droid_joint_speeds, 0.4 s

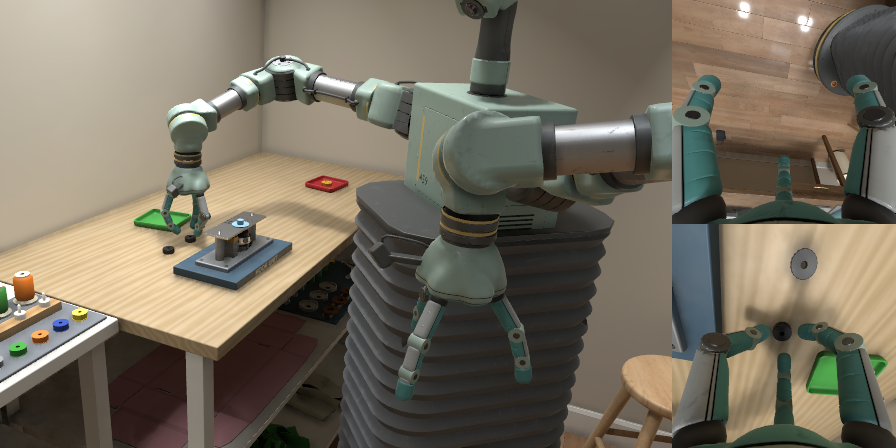R joints 102 55 -119 90 -107 83 -117, 511 -390 33, 0 -1 -100, 57 -82 1, 38, tips 0 -27 146, 24 13 147, -23 13 147. L joints 15 112 -14 132 -100 93 -84, 280 428 176, 0 0 -100, 0 -100 0, 142, tips 0 82 147, 71 -41 147, -71 -41 147. Torso joints 304. Base. Camera 599 954 555, -29 -89 -35, -96 29 6

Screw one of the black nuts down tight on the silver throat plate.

[0.00, 0.01, 0.00, 0.01, 0.00, 0.00, 0.00, 0.74, 0.000, 0.000, 0.000, 0.000, 0.000, 0.000, 0.000, 0.000, 0.000, 0.00, 0.00, 0.00, 0.00, 0.00, 0.00, 0.00, 0.00, 0.000, 0.000, 0.000, 0.000, 0.000, 0.000, 0.000, 0.000, 0.000, 0.000, 0.000, 0.000, 0.000]
